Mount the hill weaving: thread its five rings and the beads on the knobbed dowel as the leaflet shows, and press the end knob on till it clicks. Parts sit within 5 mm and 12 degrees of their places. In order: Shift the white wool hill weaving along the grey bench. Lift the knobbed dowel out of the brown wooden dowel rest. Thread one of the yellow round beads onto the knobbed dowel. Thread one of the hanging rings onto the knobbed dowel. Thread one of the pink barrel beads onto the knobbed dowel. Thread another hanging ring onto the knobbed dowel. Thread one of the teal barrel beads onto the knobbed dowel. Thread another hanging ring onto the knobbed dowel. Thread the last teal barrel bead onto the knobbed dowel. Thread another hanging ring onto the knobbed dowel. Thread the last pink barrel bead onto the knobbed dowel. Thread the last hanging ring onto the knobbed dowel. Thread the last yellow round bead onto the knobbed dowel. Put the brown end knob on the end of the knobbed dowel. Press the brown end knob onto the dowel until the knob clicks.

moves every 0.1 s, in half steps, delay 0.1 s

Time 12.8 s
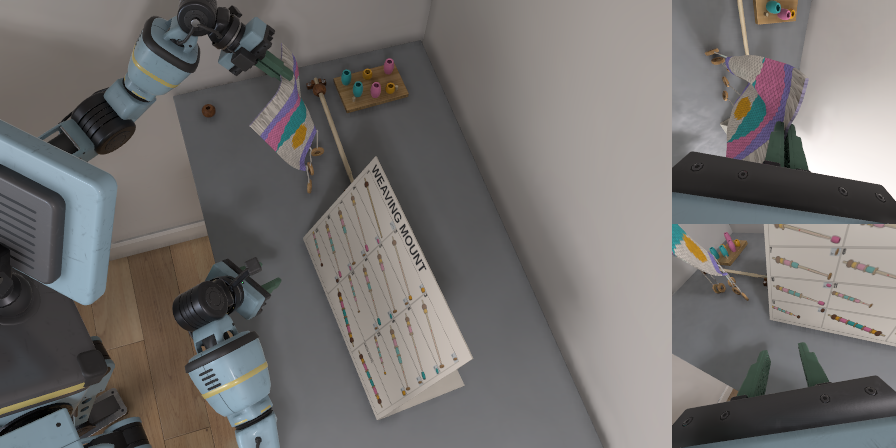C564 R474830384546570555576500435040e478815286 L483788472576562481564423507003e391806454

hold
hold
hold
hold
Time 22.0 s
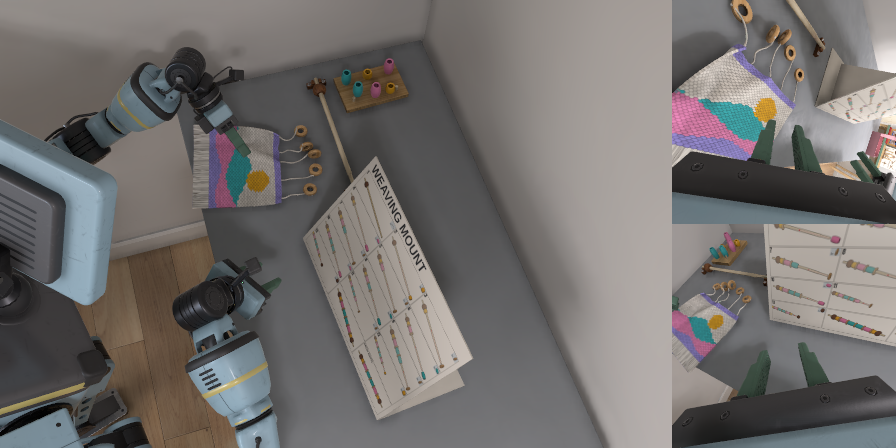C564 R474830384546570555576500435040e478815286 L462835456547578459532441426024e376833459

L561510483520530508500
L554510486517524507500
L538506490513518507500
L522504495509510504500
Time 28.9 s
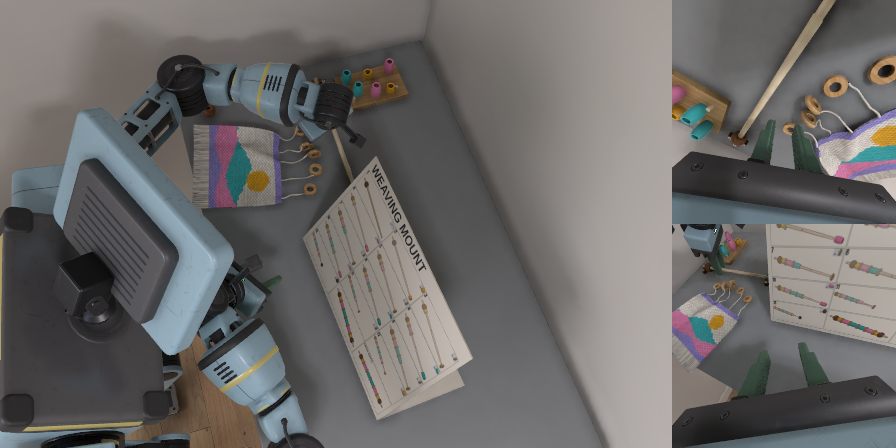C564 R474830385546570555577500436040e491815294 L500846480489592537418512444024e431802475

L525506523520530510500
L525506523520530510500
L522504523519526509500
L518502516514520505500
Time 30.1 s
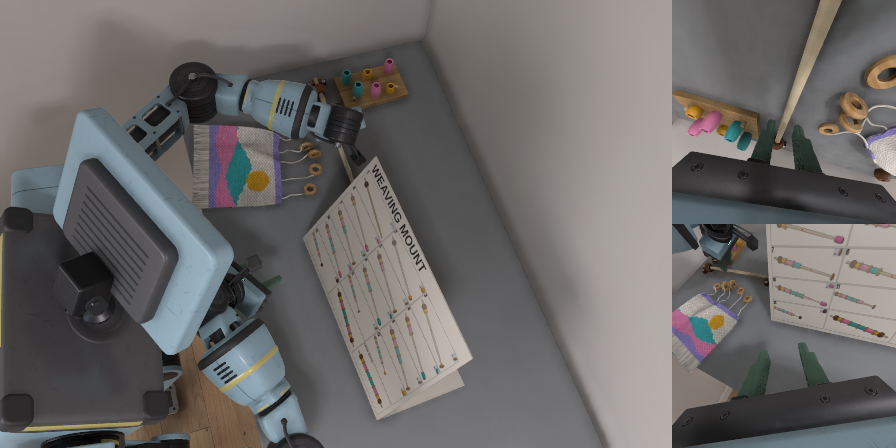C564 R474830385546570555577500436040e491815294 L507852487493582557405512471024e436804471

L502528504
L500516503
L499508501
hold
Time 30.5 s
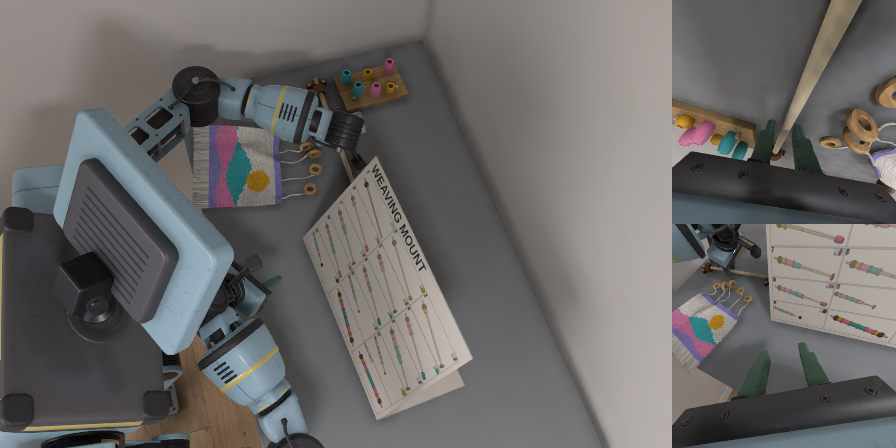C564 R475830385546570555577500436040e491815294 L508856488493582557405512470024e436806471

hold
hold
L500500500500500500476
hold
hold
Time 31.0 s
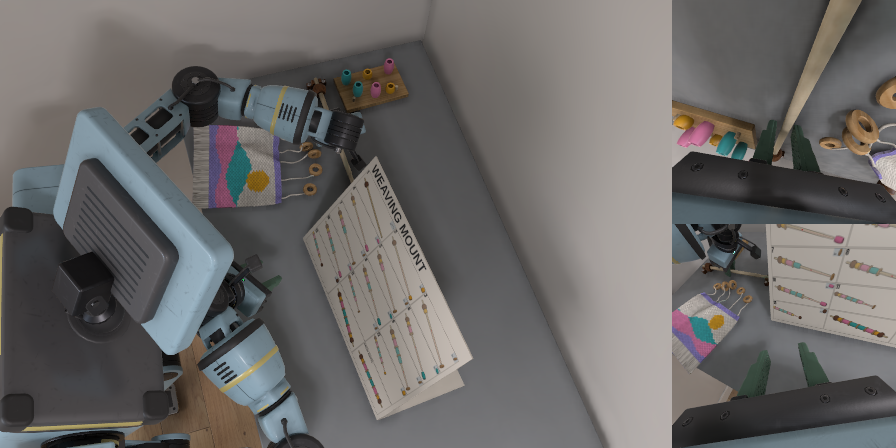C564 R475830385546570555577500436040e491815294 L507856488493582557405512470010e436806471

hold
hold
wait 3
R500500500500500500486 L500490500
L500480500
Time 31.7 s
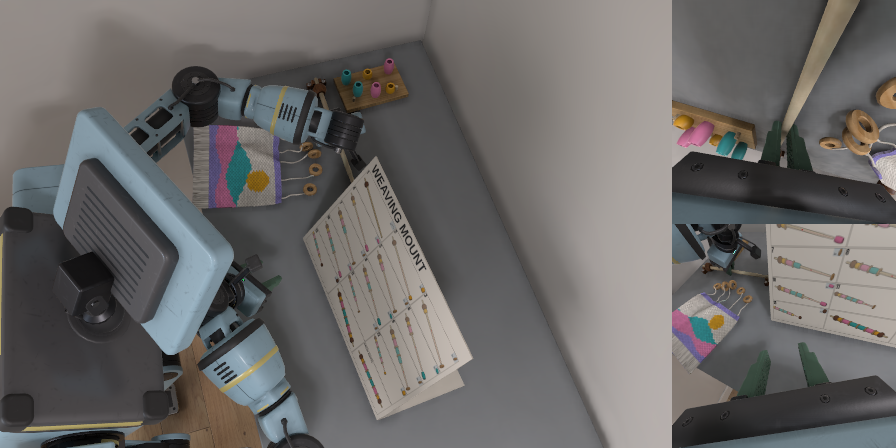C564 R475830385546570555577500436033e491815294 L507856488493582557405512470009e436805471

L497466497499498499500
L494458495500492500500
L487460491500484500500
L481470485500478500500
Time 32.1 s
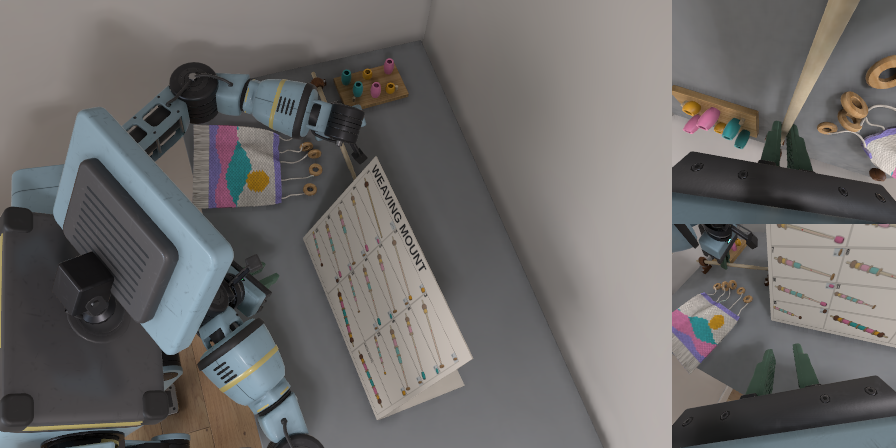C564 R474830385546570555577500436026e491815294 L506848486490582556407512464009e436802471

L474478481499470499500
L469486477499464499500e507480495
L466490474501462499500e503472497
L468490473501462499500e500470497
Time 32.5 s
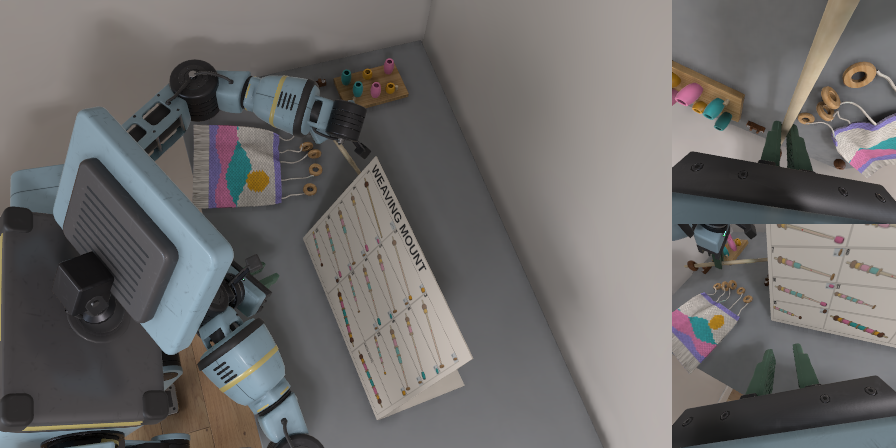C564 R475830385546570555577500436026e491815294 L499844482477583551420514442009e437798471

L468492473499462499500e503472497
L471492473496462499500e500470497
L472492471497462500500e501472496
L476492470497462500500e504472496
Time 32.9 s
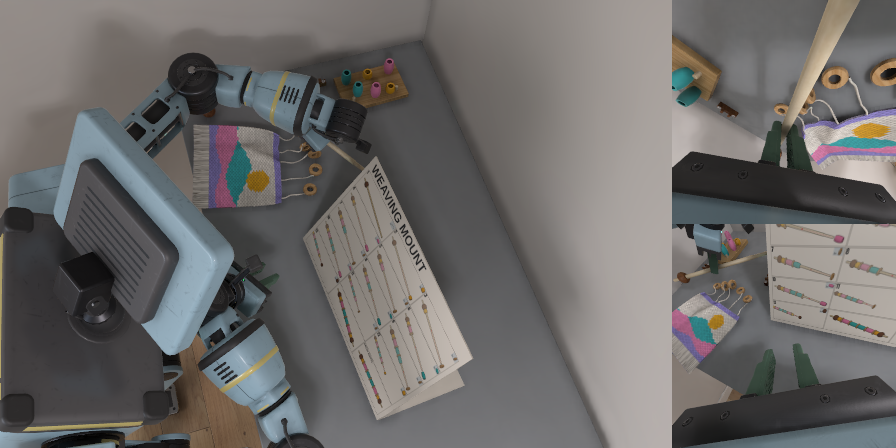C564 R475830385546570555577500436026e491815294 L492842475464584541440513421009e437792470

Re499500501 L477494468494462500500e504474493
L479494467494462500500e501472493
L479496467494462500500e500472494
L479494467494464500500e497476497
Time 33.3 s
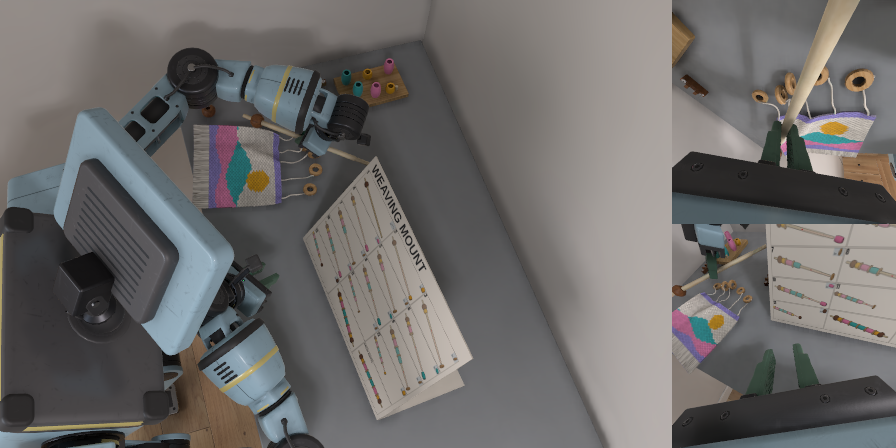C564 R475830385546570555577500436026e491815294 L487841468454585526466510407009e438786469

L482494464494464500500e494476497
L483498462493462499500
L487496461490464499500
L491500459489464498500
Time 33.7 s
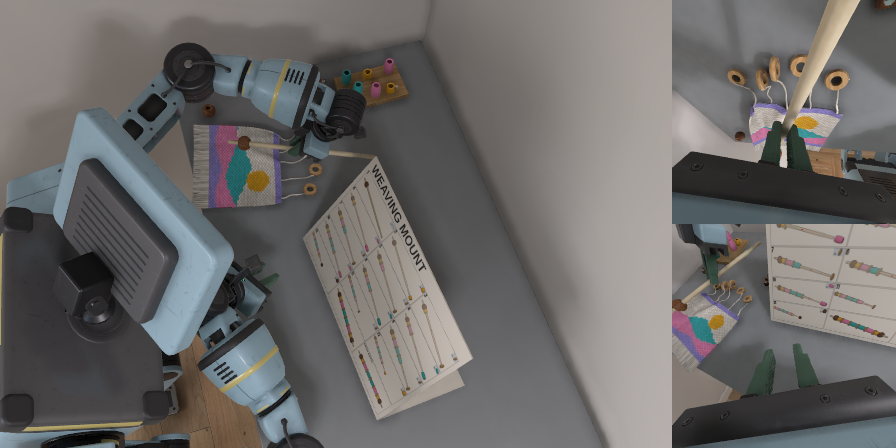C564 R475830385546570555577500436026e491815294 L484840460450586507493504400009e436784469

L493500458489464498500
L494500456489464498500
L497500456487464496500
L498500458487464496500
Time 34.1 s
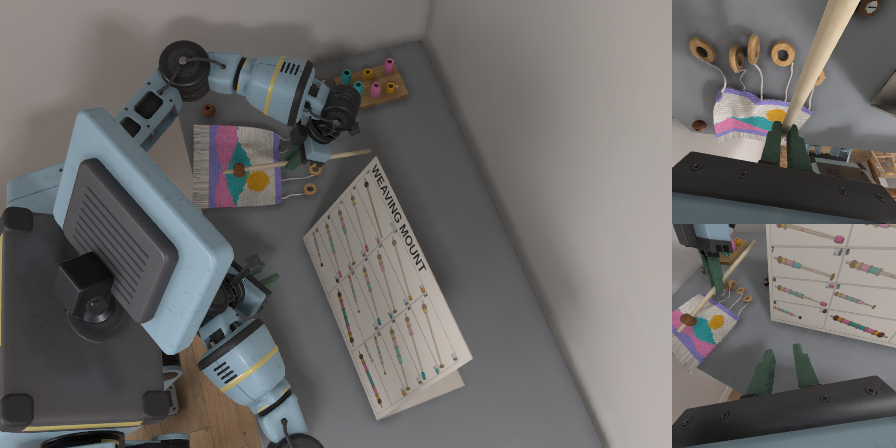C564 R475830385546570555577500436026e491815294 L482840450453587485521495402009e433785472

L497500456487466496500
L498502455487466493500
L502502453487466491500e470504518
R499500501 L505502453487466491500e471504517
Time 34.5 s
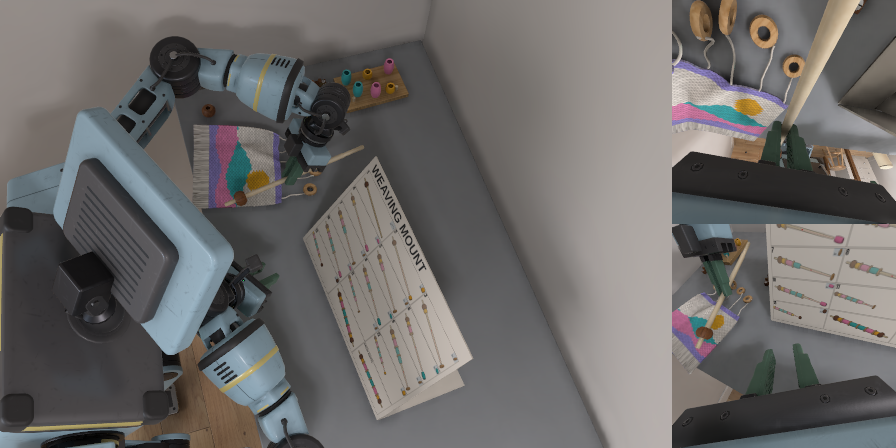C564 R475830385546570555577500436026e491815294 L482840442461587468542486410009e429787475

R499500507500498500500 L506504452488466489500e470512518
R499500518500496500500 L506504452488466486500
R499500534500492500500 L508504450488466486500
R496498545500488500500 L509502451488466486500
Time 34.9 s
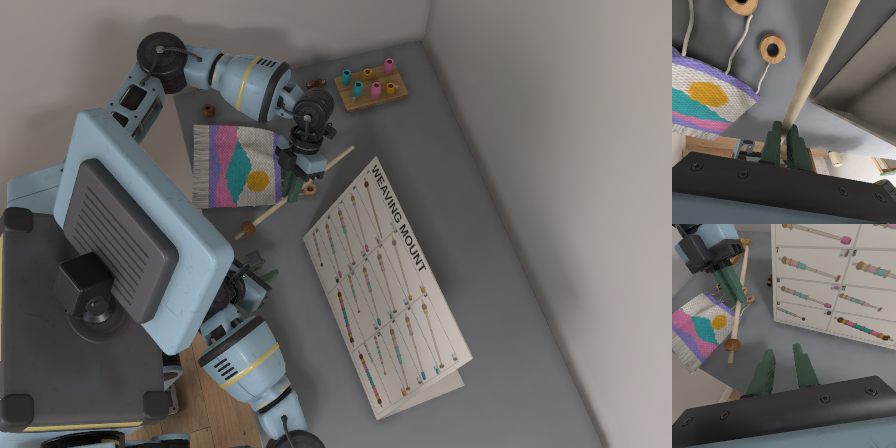C564 R474830388544570556578500438026e491815295 L483841430480586452562474426009e422789479

R495498550500486500500 L508502456488468486500
R496498548500486500500 L507502460490472488500
R497500538501488499500 L506502470491478492500
R500500524 L503500481494486495500
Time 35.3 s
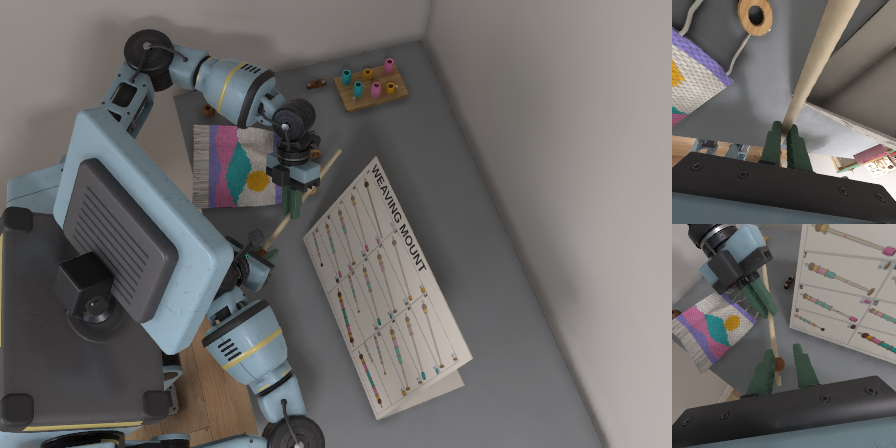C564 R473830400538570560585500447026e489814302 L485842420501582443575462446009e414791482

R499500510500498500500 L502500491
hold
hold
R500500500
R500502500500500500497
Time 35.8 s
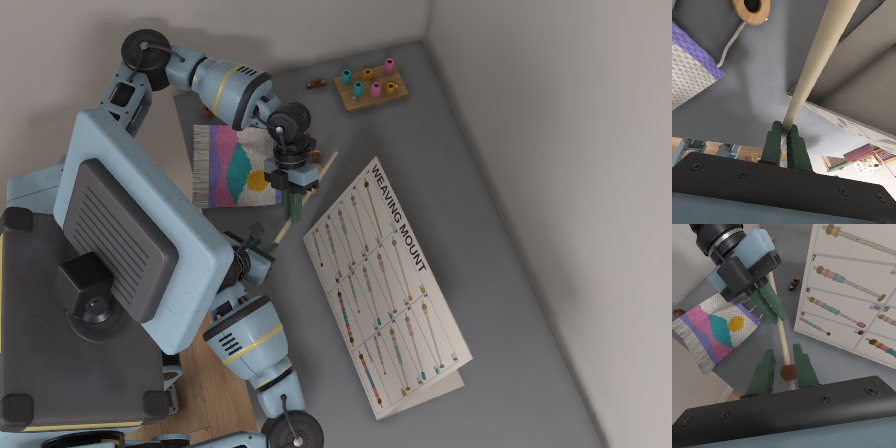C564 R473830401538570561585500447026e489814303 L485842419503581442576460448009e413792482

R501508501500500500497
R500516503
R500530506
R502542510
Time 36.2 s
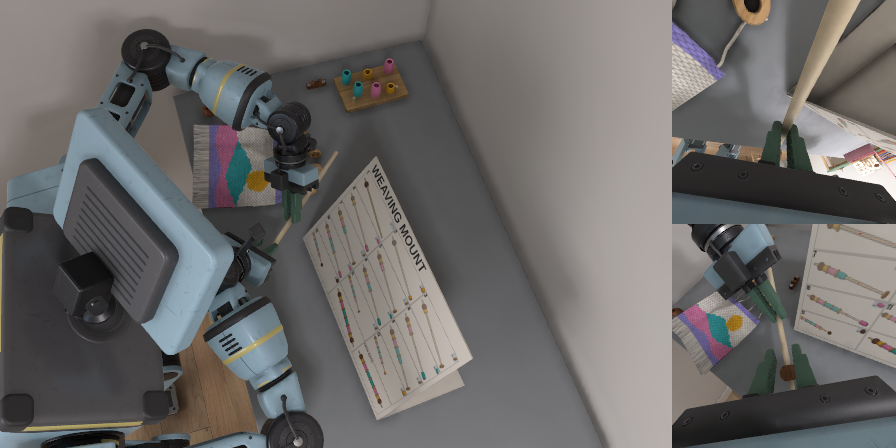C564 R473834402538570561585500447023e489816303 L485842419503581442576460448009e413792482

R505550513
R506550514500498500500
R508538515
R509526514
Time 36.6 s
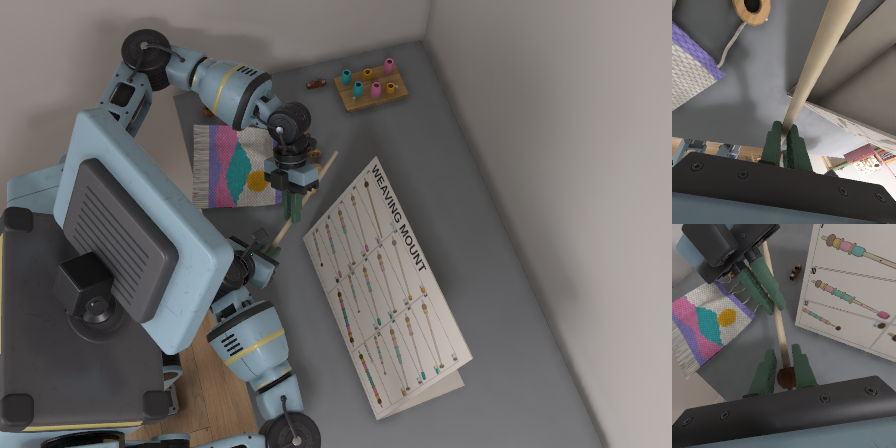C564 R475844405537570561585500448023e487822303 L485842419503581442576460448009e413792482

R506516511e499504501
R505508507e500498503
R502502504e500498500
hold
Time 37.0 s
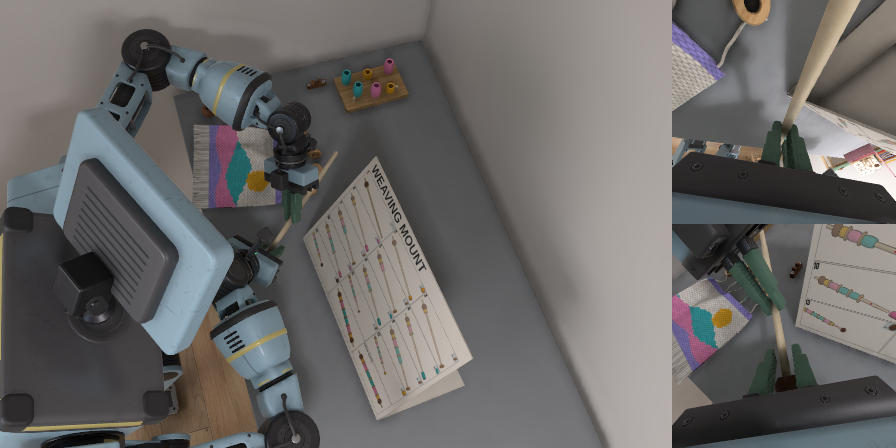C564 R476846407537570561585500448023e487822304 L485842419503581442576460448009e413792482

hold
hold
R500500500500500500477
hold
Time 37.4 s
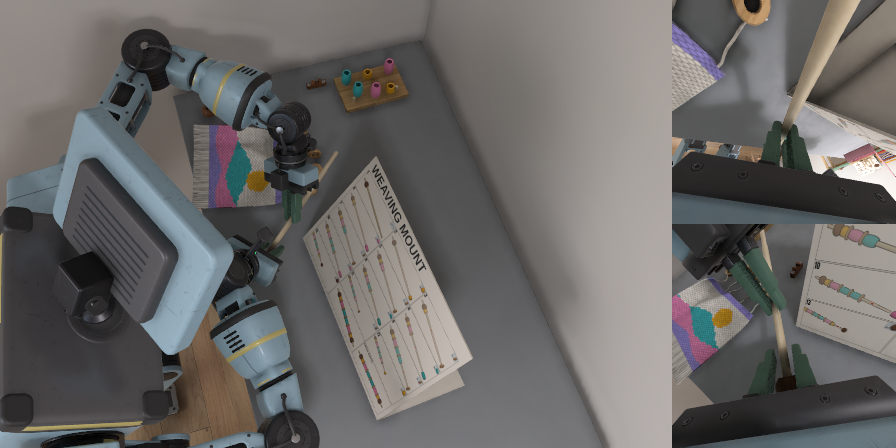C564 R476846407537570561586500448017e487822304 L485842419503581442576460448009e413791482

hold
R500500500
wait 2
L500500500499500499524
hold
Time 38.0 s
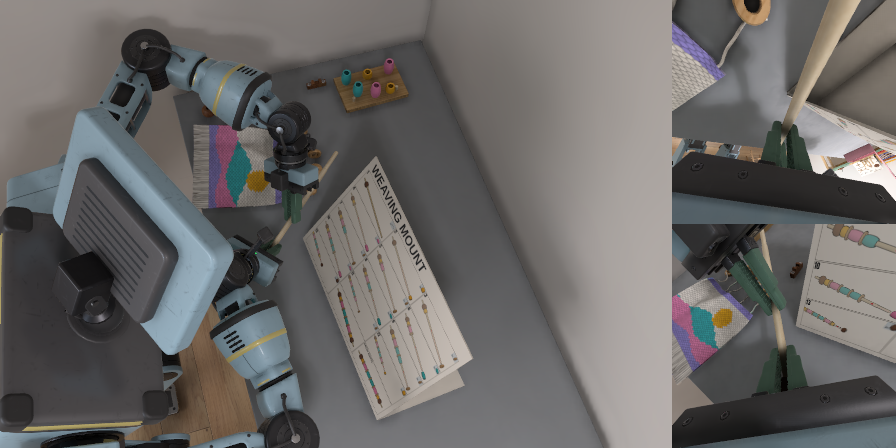C564 R476847407537570561585500448009e487822304 L485842419503581442576460448012e413792482

hold
hold
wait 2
L499496504
L499486510
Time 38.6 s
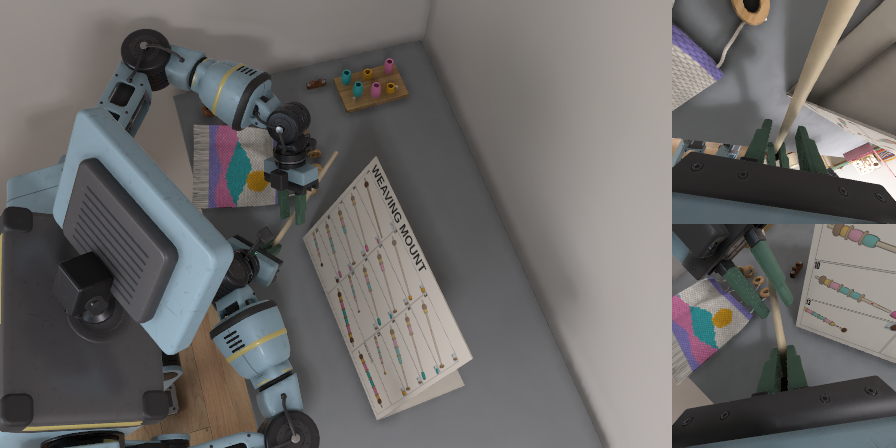C564 R476847407537570561585500448009e487822304 L485842419503581441576460449033e413792483

L504478525504500498500
L510472548511500497500
R499500499 L520474570518500492500
R496502496 L532484586525500488500
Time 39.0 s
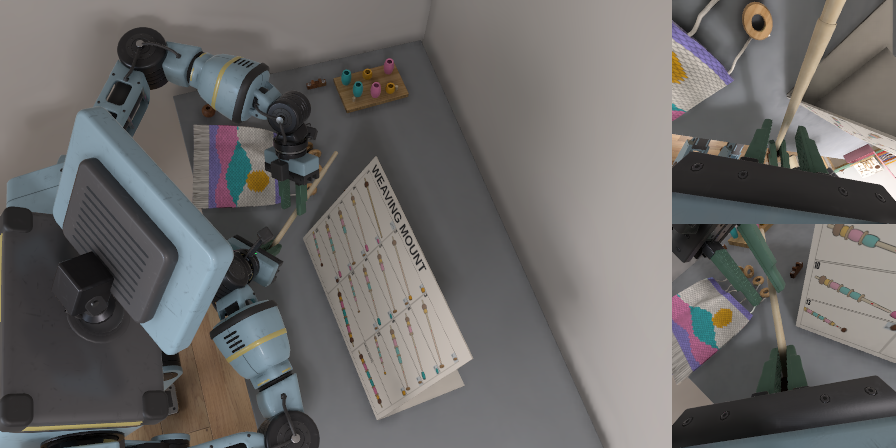C564 R476847407537570561586500448009e487822304 L487837427505584446575461446033e411790483

R490506493500498500500 L537492596532498486500e500482497
R484510488500496500500 L541494600533498484500e504478496
R478512483500496500500 L542494602535500483500e506490497
R474514478500494500500 L541494603536500484500e506492497
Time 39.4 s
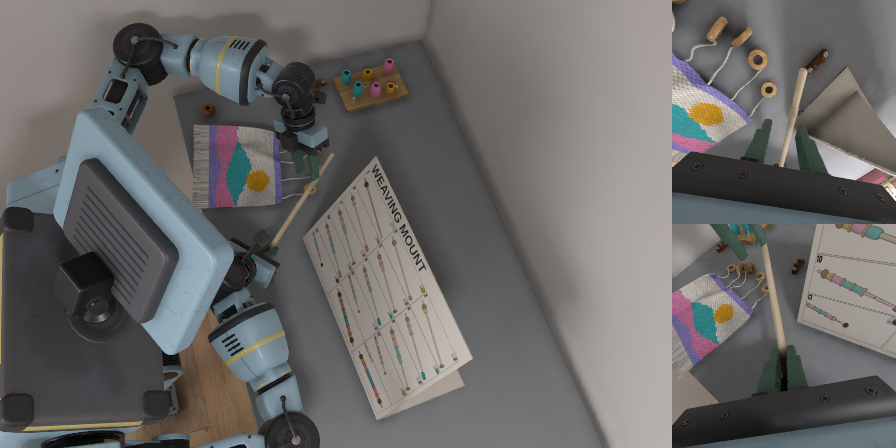C564 R473848405536570562586500449009e487824303 L494835446514592463572465440033e411787483

R474514481500494500500 L540496602536500484500e506492497
R477512484500494500500 L542496602536500484500e507490495
R481510485500496500500 L543500604536500484500
R488506489500496500500 L543506604536500482500
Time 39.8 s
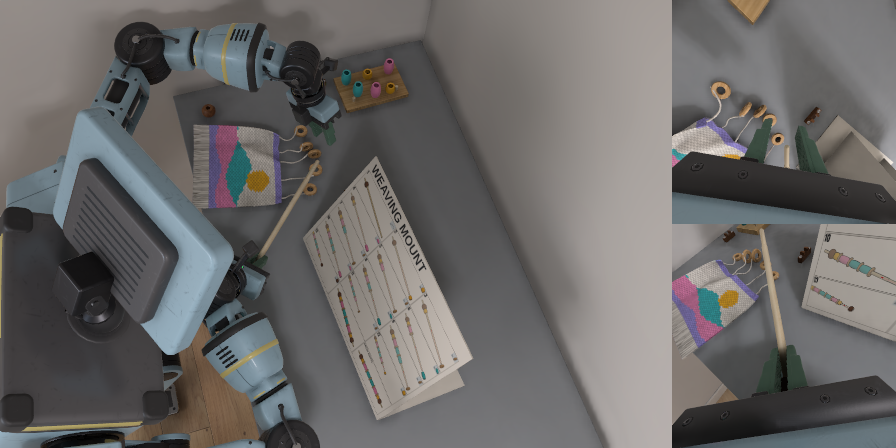C564 R467851400533570563589500454009e487826299 L505833471527596492568475431033e413785481

R494504495 L543514604536500482500
L541516603538498483500
L541516603538498483500
L542514602535500483500
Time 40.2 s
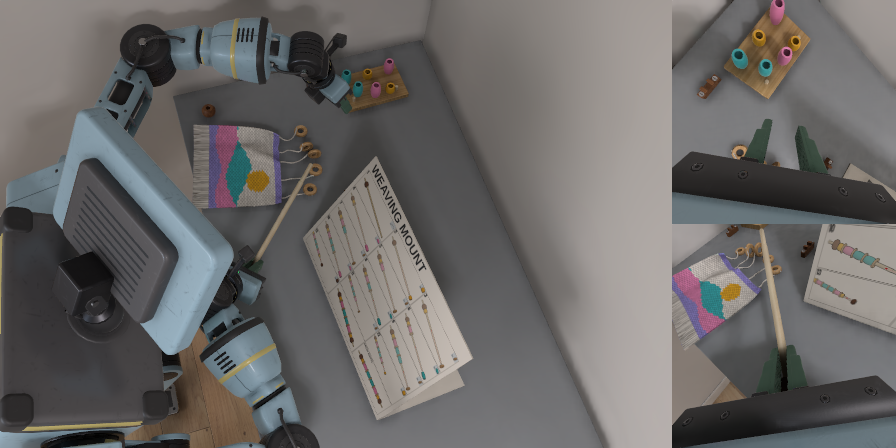C564 R466852399532570564589500455009e487827299 L514836494539590517566485426033e416787481

L542514602535500483500e524506492
L541514597536500484500
L536510582532502486500
L524508557521500489500
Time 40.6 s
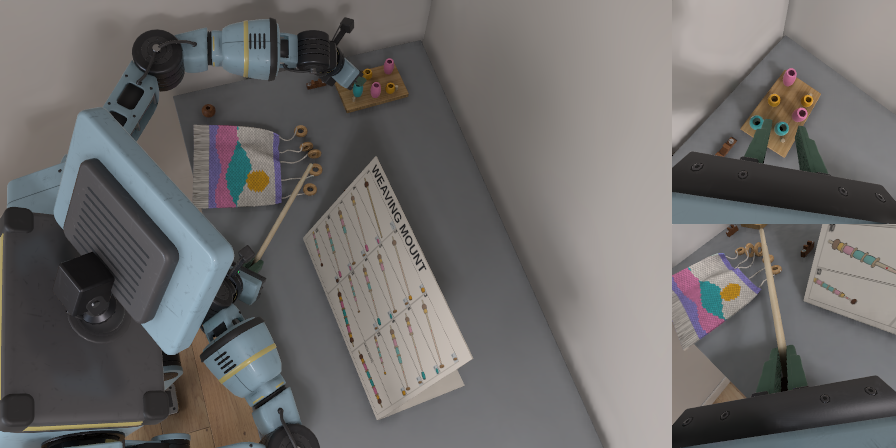C564 R466852399532570564589500455009e487827299 L523839516549578539565497424033e421790479

L514504532512500492500
hold
hold
hold
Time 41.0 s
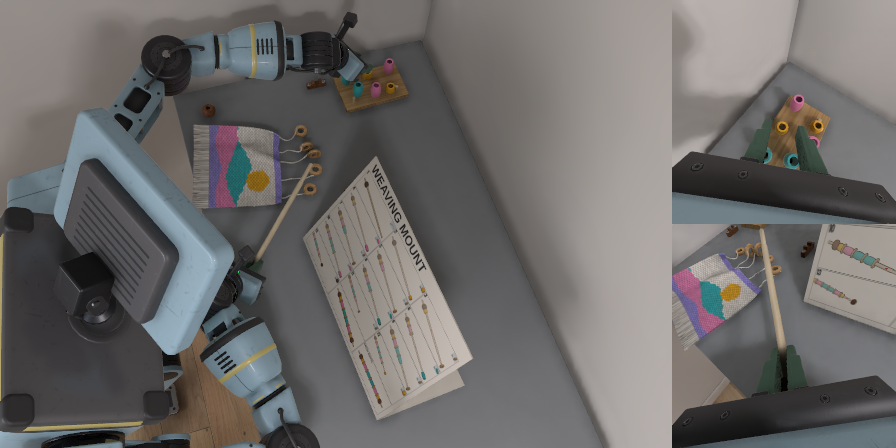C564 R466851399532570564589500455009e487827299 L525839522552573544565500424033e422791479

hold
L503512503
L509524505
L514538508
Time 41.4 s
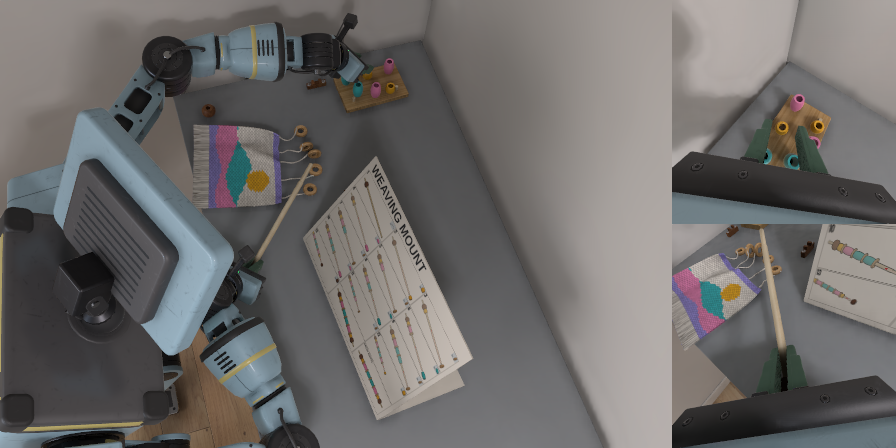C564 R466851399532570564589500455009e487827299 L526842523552573544565500424033e424792478

L517546511
L513546512
L512538508
L507524507
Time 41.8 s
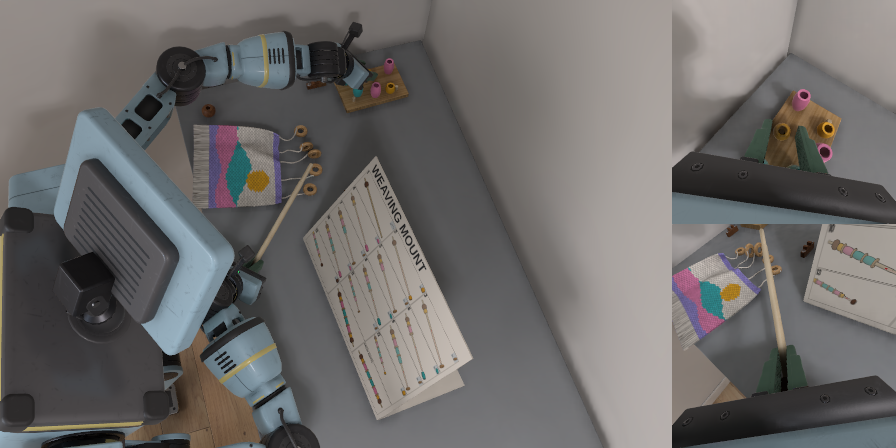C564 R466852399532570564589500455009e487827299 L529852525552573544565500424033e429797476

L506514503
hold
L500502500
hold
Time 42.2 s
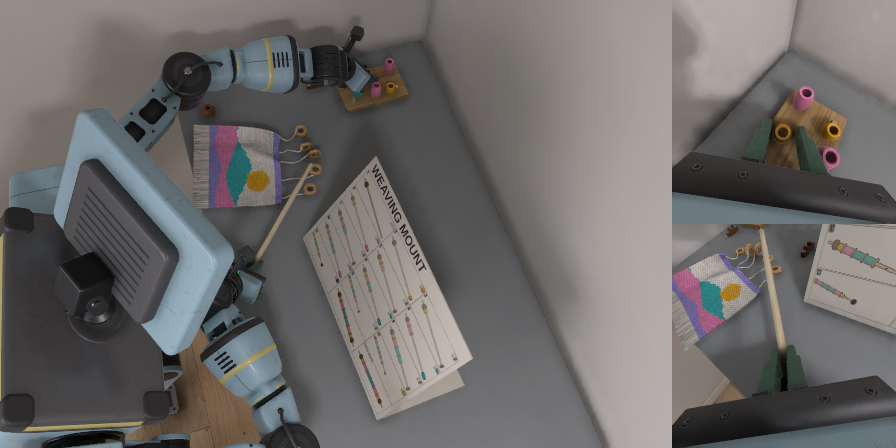C564 R466851399532570564589500455009e487827299 L530854525552573544565500424033e430798475

hold
L500500500500500500467
hold
hold
hold
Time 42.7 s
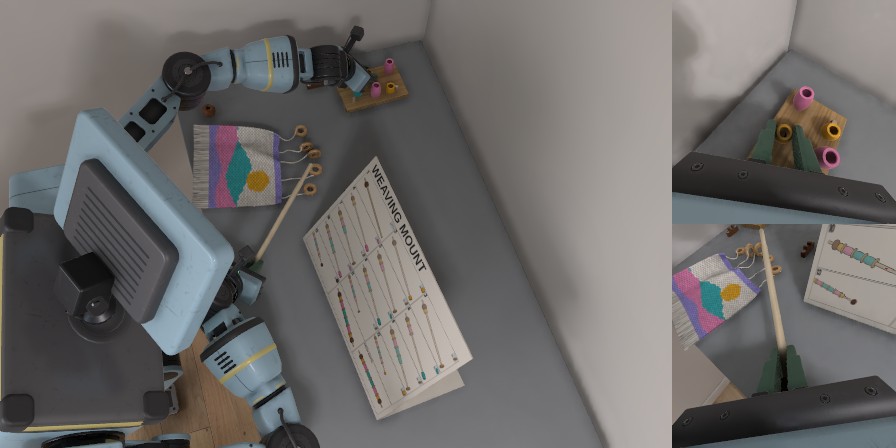C564 R466852399532570564589500455009e487827299 L530854525552573544565500424023e430798475

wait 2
L500488500
L500476500
L499458499
L497448494497500503500
